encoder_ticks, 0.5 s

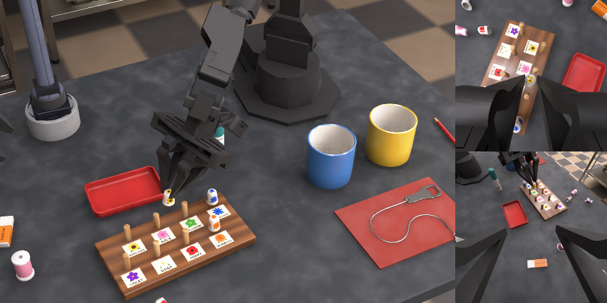R joints 58 -12 124 27 22 144, 251 -93 187, 24 71 -66, 96 -29 3, 66. L joints 45 3 119 20 30 145, 338 145 89, 22 -46 -86, -90 -43 0, 16. Camera 1148 -41 907, -70 25 -67, 33 94 -1
2713,1907,3464,2355,2297,3681,66,2556,2082,3404,2276,2393,3701,16

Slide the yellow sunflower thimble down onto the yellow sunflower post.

2713,1907,3464,2355,2297,3681,66,2626,2203,3247,2209,2420,3812,13
